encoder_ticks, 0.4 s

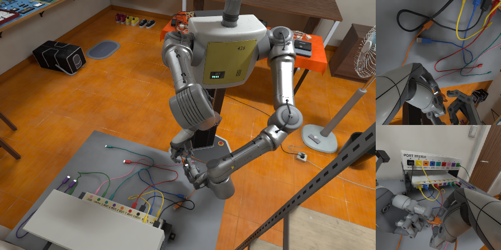R joints 98 25 -134 136 -127 92 44, 404 -252 107, 44 5 -90, 27 -96 8, 13, tips 16 30 122, 18 72 123, 7 47 77, -11 45 68. L joints 74 1 -79 60 128 -76 75, 414 -246 109, -95 -32 0, -5 15 99, 0, tips 18 -41 122, 20 -61 124, 7 -49 68, -11 -46 60. Torso joints 771. Base. Camera 879 -369 923, -63 17 -76, 21 98 4
3160,2336,522,3601,599,3097,2551,13,16,30,122,18,72,123,7,47,77,-11,45,68,2887,2057,1149,2727,3504,1183,2898,0,18,-41,122,20,-61,124,7,-49,68,-11,-46,60,771,0,0,2048

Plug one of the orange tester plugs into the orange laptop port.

3162,2342,525,3616,598,3104,2566,14,16,29,122,18,72,123,6,47,79,-11,44,70,2890,2052,1148,2719,3505,1175,2906,0,18,-51,118,21,-52,119,7,-48,68,-11,-47,60,771,0,0,2048
